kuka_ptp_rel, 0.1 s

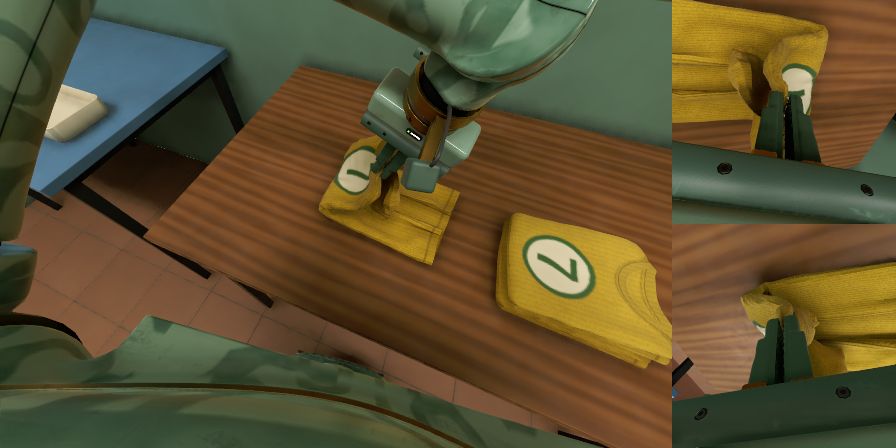R joints 126 17 -112 75 -78 77 43, 604 -32 158, 5 32 -95, -26 -91 -32, 3. L joints 130 5 -101 103 140 -114 116, 446 8 164, 21 26 -94, 25 92 31, 4. Torso joints 208. Base. Head 14 60. Camera 191 16 423, 48 12 -87, 24 -97 0

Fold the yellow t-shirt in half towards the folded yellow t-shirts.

R: PTP_REL {A1 -0.47, A2 1.49, A3 -0.18, A4 1.66, A5 -0.35, A6 -1.16, A7 0.42}
R: GRIP(3.2)
L: PTP_REL {A1 -0.54, A2 -1.54, A3 -0.58, A4 -0.65, A5 -0.54, A6 0.36, A7 0.35}
L: GRIP(4.2)
